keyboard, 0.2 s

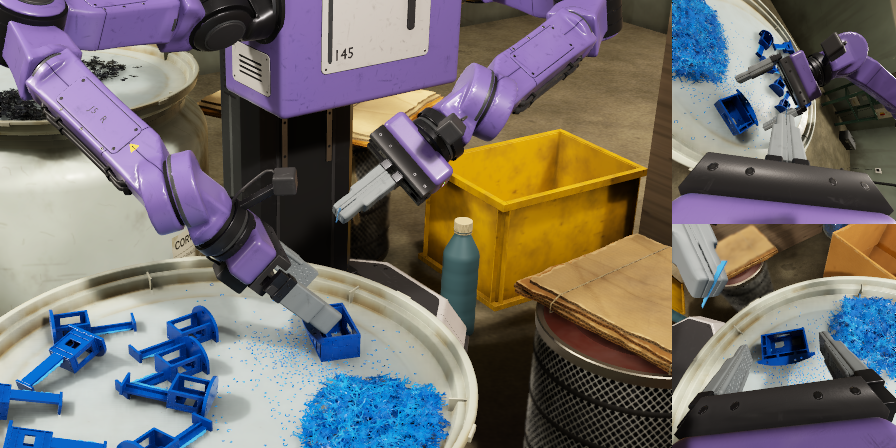R -16 617 1117, 70 69 19, 26 0 -96, 94. L 19 534 1174, -76 49 -43, -65 -62 45, 0. Camera 1229, 1 43 90, 100 -1 0

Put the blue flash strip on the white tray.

R> a25 r18 s16 L> a28 f32 w2 k4 e2 l5
